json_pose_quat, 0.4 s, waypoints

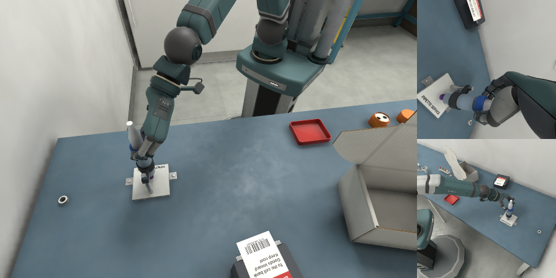R 733 66 159, 43 -43 -79, 69 73 -2, 34, tips 16 21 124, 21 70 125, 4 71 125. Base. Camera 865 391 576, -47 -41 -78, -66 75 0
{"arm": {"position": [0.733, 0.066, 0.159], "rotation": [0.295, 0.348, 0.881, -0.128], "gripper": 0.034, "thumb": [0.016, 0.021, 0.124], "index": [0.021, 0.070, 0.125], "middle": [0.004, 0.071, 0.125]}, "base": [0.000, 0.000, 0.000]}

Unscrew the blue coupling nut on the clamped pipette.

{"arm": {"position": [0.735, 0.065, 0.158], "rotation": [0.265, 0.371, 0.881, -0.123], "gripper": 0.037, "thumb": [0.015, 0.019, 0.124], "index": [0.021, 0.072, 0.125], "middle": [0.004, 0.073, 0.125]}}
